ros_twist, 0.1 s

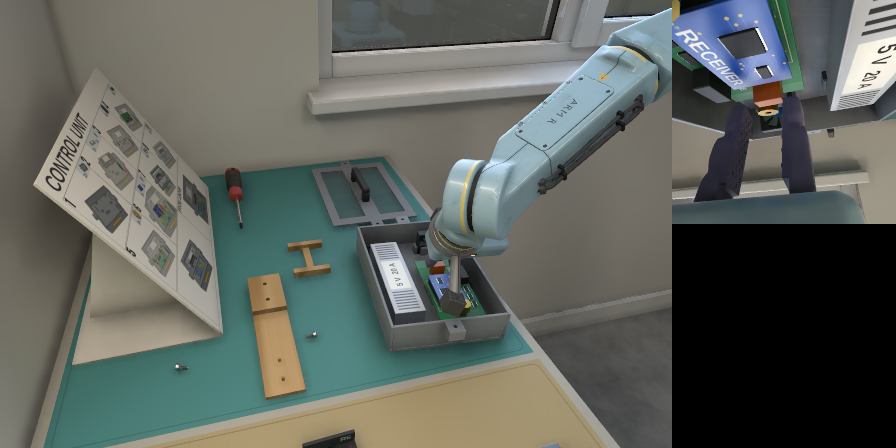R 452 -423 57, -5 -51 -86, 99 -11 1, 25. Base. Camera 738 65 495, -22 -80 -57, -97 26 1

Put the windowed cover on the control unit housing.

twist: {linear: {x: -0.001, y: -0.063, z: 0.041}, angular: {x: 0.29, y: -0.03, z: -0.65}}
gripper: {position: 0.025}
cmd_vel: {linear: {x: 0.000, y: 0.000}, angular: {z: 0.00}}
